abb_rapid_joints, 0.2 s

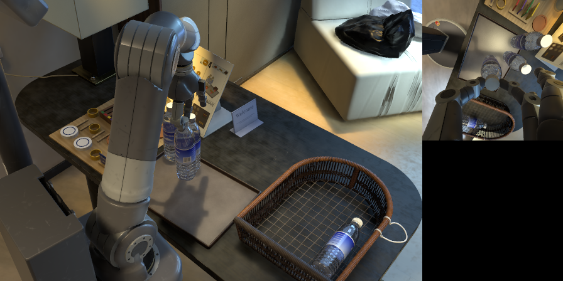R joints -3 13 39 110 -29 68 -7, 442 290 1066, 3 2 -100, 82 56 4, 25, tips 0 -26 176, 30 95 176, 0 22 178, -30 95 176. Torso joints 749. Base. Camera -201 -585 1934, 49 57 -66, 77 -64 2
MoveAbsJ [-3.1,13.1,38.6,109.9,-28.9,68.2,-7.0], vmax, fine, tool0;
g_MoveTo 24.9;
Set_thumb [0.0,-26.4,175.7];
Set_index [30.3,94.6,176.1];
Set_middle [0.0,21.8,178.0];
Set_ring [-30.3,94.7,175.9];
Set_torso [749.2];
Set_base [0.0,0.0,0.0];

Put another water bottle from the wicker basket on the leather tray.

MoveAbsJ [-7.1,18.8,41.7,107.0,-32.7,66.8,-16.1], vmax, fine, tool0;
g_MoveTo 10.4;
Set_thumb [0.0,-14.3,171.7];
Set_index [30.3,95.0,176.2];
Set_middle [0.0,2.9,170.8];
Set_ring [-30.3,95.3,176.0];
